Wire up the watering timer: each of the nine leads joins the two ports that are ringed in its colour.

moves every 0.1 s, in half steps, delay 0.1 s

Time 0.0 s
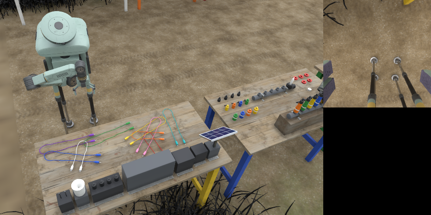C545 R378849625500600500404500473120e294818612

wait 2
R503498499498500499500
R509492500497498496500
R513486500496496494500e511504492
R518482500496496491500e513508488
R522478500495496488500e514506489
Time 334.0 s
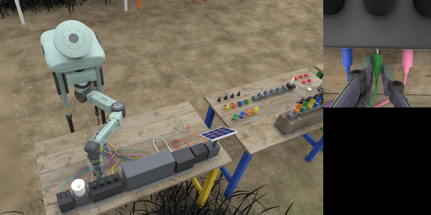C545 R425880470508598483410500457013e447830566

R508500484493500496500
R508500484
R510500480493500496500
R511500477
R511500477
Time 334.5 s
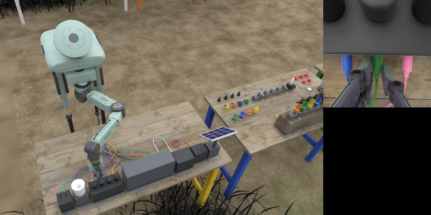C545 R426880468510598481410501457014e447830566

hold
R510502485494500499500
R504502495496500500500
R500500504497500501500e506492510
R497500505500500500500
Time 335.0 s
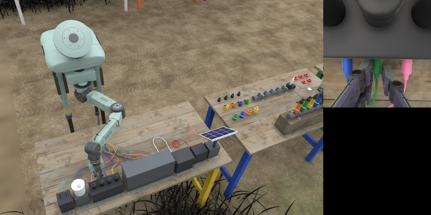C545 R426880468509598481410500457014e446831565

hold
hold
R500500504502500501512
hold
hold
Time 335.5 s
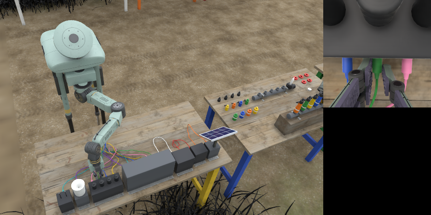C545 R426880468509598481410500457017e447830566

hold
hold
hold
R496490505
R491472514
R486458529502500501500
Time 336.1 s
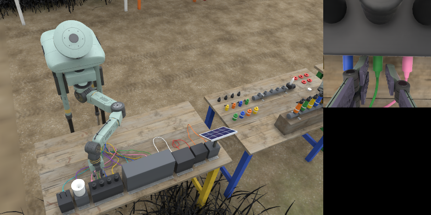C545 R425879469509598481410500457026e447829566

R479452548504500502500
R476458549
R481468540504500502500e507476521
R488482525
hold
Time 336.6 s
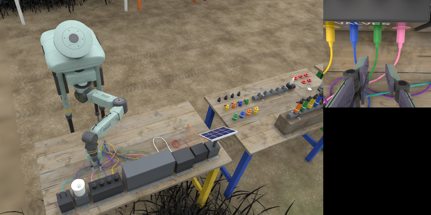C545 R421868479508598483410500457026e450824572

hold
hold
R500500500
R501496503498500499540
R510482512495498497540
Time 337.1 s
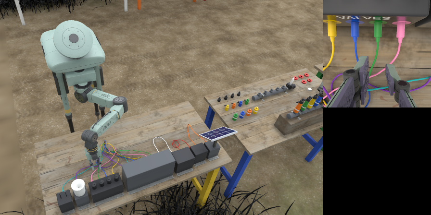C545 R420867481508598483410500457026e450823573

R520464523491494496540
R533444538486492493540
R542428551483490489540e526464575
R549418559479488488533e522456587
R551412560479488488500e518458591
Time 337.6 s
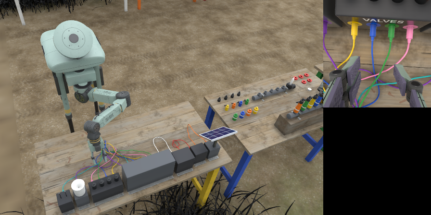C545 R427856488514595474412500452056e455817585

R552410563480488486500e517476584
R551412560480486486500e518498569
R551414560480486486500
R554412562480486486500
R553412561481488484500
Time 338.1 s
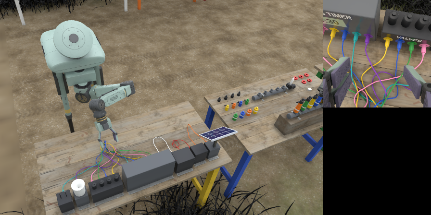C545 R441832505530585457419500442080e460812607

R551412560482488482500e495478573
R551412560482486482500e492478572
R553410564480486481500e490484571
R552412563482488482500e489488564
R552412563482488482500e486488560
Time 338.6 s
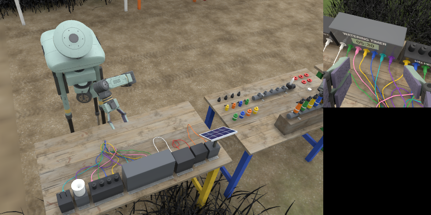C545 R456807522548570447426500433080e459807627

R551412560483486480500e484488555
R552410563483486480500e488496548
R546418556485488481500e502514523
R543430550488490483500e504516515
R532448535490492488500
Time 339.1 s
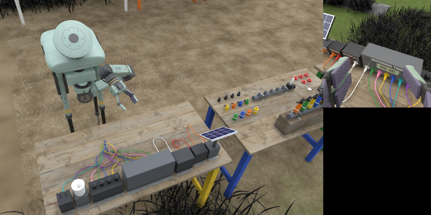C545 R469783539564551443434500425080e457806640

R521466526493494492500
R511482514496496494500
hold
hold
hold
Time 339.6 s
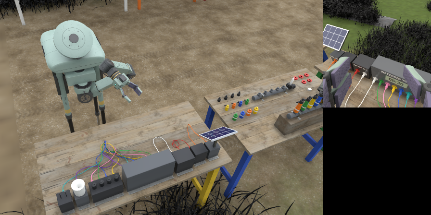C545 R475775545570544444438500422080e457807643

hold
hold
hold
hold
hold
